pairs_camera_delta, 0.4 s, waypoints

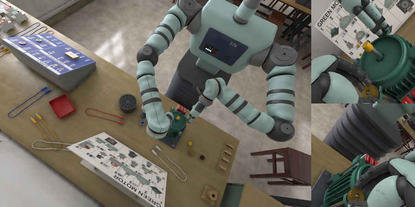R 44 91 734, -15 43 89, 72 -57 40, 17, tips 14 24 104, 20 54 105, 6 54 105. L 174 69 766, -15 43 89, 51 -73 44, 17, tips 13 -25 105, 20 -55 105, 5 -55 105. Base. Camera 1659, 15 -43 -89

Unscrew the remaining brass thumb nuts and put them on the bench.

R: position x=+0 y=+0 z=+0 rotation rx=-2.9 ry=+7.5 rz=+16.1 grip=+4 thumb thumb_x=+0 thumb_y=-2 thumb_z=+0 index index_x=+0 index_y=+2 index_z=+0 middle middle_x=+0 middle_y=+2 middle_z=+0 | L: position x=+0 y=+1 z=+0 rotation rx=-2.7 ry=+7.8 rz=+15.9 grip=+4 thumb thumb_x=+0 thumb_y=+1 thumb_z=+0 index index_x=+0 index_y=-3 index_z=+0 middle middle_x=+0 middle_y=-2 middle_z=+0 | base forward=+0 left=+0 turn_left=+0.0
